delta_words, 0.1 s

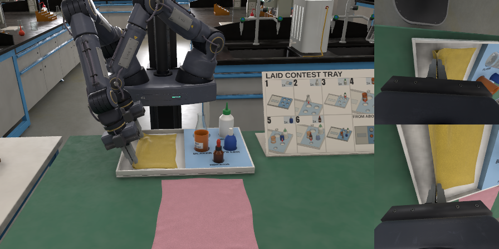R -188 573 1008, 34 94 1, 94 -34 2, 2. L -191 572 1200, 35 94 1, 94 -35 2, 2. Base. Camera 1404, -1 41 91, 100 2 0

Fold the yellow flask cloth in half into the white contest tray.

R left 1 near 2 tipaway 0 open 23 L left 1 down 1 away 1 tipleft 1 open 23 B500500500
